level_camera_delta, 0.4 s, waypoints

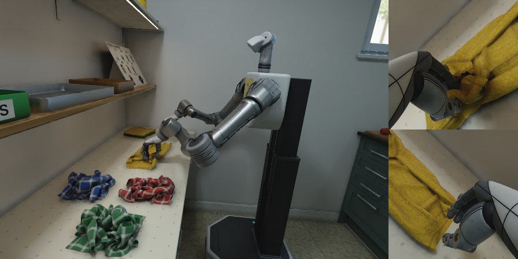R -156 437 1432, -3 100 -1, -99 -3 -14, 28, tips 15 28 134, 25 73 135, 7 73 135, -11 73 132. L -207 484 1123, -4 100 1, 97 4 -24, 17, tips 17 -38 132, 24 -70 134, 7 -72 134, -11 -70 132. Base. Camera 1313, 2 26 97, 100 -7 0

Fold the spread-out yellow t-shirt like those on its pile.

R500500500500500500501t500501500i500501500m500500500r500500500 L501462500500500500504t499504501i500499501m500500501r500502500 B500500500
